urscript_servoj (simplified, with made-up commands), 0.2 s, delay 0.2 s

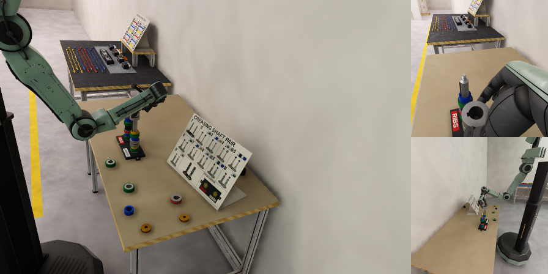R joints -42 21 92 48 -101 -22, 322 464 251, -53 0 -85, 0 100 0, 26, tips 20 25 149, 20 86 150, 8 54 76, -14 52 67. Torso joints 787. Base. Camera 743 -841 947, -4 86 -51, 98 12 13
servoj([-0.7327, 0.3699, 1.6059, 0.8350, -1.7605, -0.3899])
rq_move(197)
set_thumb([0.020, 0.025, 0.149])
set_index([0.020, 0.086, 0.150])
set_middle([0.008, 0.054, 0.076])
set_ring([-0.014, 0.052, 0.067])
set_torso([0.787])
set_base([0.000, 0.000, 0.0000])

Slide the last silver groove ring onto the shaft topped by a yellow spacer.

servoj([-0.7336, 0.3552, 1.5617, 0.8264, -1.7181, -0.4337])
rq_move(231)
set_thumb([0.023, 0.048, 0.143])
set_index([0.023, 0.064, 0.145])
set_middle([0.008, 0.054, 0.075])
set_base([0.000, 0.000, 0.0002])
